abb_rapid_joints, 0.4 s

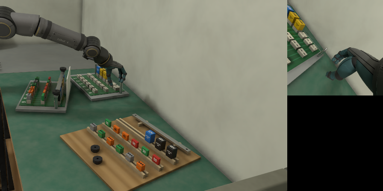R joints 29 55 26 60 7 28 -39, 697 -102 103, 16 3 -99, 96 22 16, 36, tips 13 15 105, 20 63 106, 6 63 105. Torso joints 502. Base. Camera 181 -1252 590, 46 80 -39, 88 -45 11
MoveAbsJ [29.3,55.0,25.6,59.6,6.9,28.0,-39.3], vmax, fine, tool0;
g_MoveTo 35.9;
Set_thumb [12.7,14.9,104.6];
Set_index [20.2,63.4,105.7];
Set_middle [5.6,63.3,105.3];
Set_torso [502.5];
Set_base [0.0,0.0,0.0];

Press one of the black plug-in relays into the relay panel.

MoveAbsJ [29.4,55.0,25.6,59.6,6.9,28.0,-39.4], vmax, fine, tool0;
Set_thumb [12.4,14.3,104.8];
Set_index [20.2,63.3,105.7];
Set_middle [5.6,63.0,105.2];
Set_base [-2.4,-88.9,0.1];
